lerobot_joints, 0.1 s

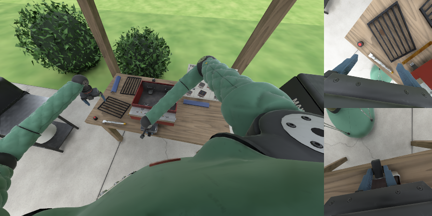R joints 71 27 -127 114 50 -60 -44, 480 -54 26, 2 -1 -100, 54 84 0, 32. L joints 47 41 -57 93 59 -93 41, 804 266 206, 0 0 -100, 0 -100 0, 110. Torso joints 945. Base. Head -21 56. Camera 133 -25 892, 52 -21 -83, -36 -93 0
{"right_j1.pos": 71.4, "right_j2.pos": 27.4, "right_j3.pos": -126.8, "right_j4.pos": 113.6, "right_j5.pos": 49.9, "right_j6.pos": -59.8, "right_j7.pos": -43.8, "right_grip.pos": 29, "left_j1.pos": 47.0, "left_j2.pos": 40.8, "left_j3.pos": -56.8, "left_j4.pos": 92.6, "left_j5.pos": 58.7, "left_j6.pos": -92.6, "left_j7.pos": 41.5, "left_grip.pos": 100, "t1.pos": 945.0, "forward.pos": 0.0, "left.pos": 0.0, "turn_left.pos": 0.0, "pan.pos": -21.3, "tilt.pos": 55.5}

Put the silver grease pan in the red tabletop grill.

{"right_j1.pos": 71.1, "right_j2.pos": 26.3, "right_j3.pos": -127.3, "right_j4.pos": 114.1, "right_j5.pos": 46.1, "right_j6.pos": -63.3, "right_j7.pos": -40.5, "right_grip.pos": 35, "left_j1.pos": 47.0, "left_j2.pos": 40.8, "left_j3.pos": -56.8, "left_j4.pos": 92.6, "left_j5.pos": 58.7, "left_j6.pos": -92.6, "left_j7.pos": 41.4, "left_grip.pos": 100, "t1.pos": 944.8, "forward.pos": 0.2, "left.pos": 0.2, "turn_left.pos": 0.0, "pan.pos": -21.2, "tilt.pos": 55.5}
